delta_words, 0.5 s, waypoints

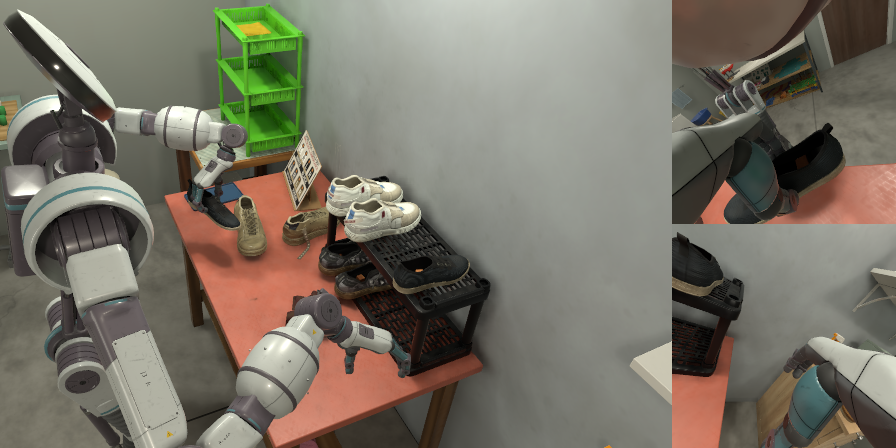R 176 1151 933, 17 99 0, 98 -17 -5, 108, tips 22 -7 153, 30 122 154, 6 122 154. L -360 1185 1643, 1 100 2, 62 -2 79, 47, tips 22 -22 153, 30 -89 154, 6 -92 154. Base. Camera 1399, 4 61 79, 100 -7 0

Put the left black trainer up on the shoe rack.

R right 0 open 1t500500500i500500500m500500500 L right 67 up 78 near 76 tipnear 1 ccw 22 close 20t501478496i500516497m500508498 B500500500
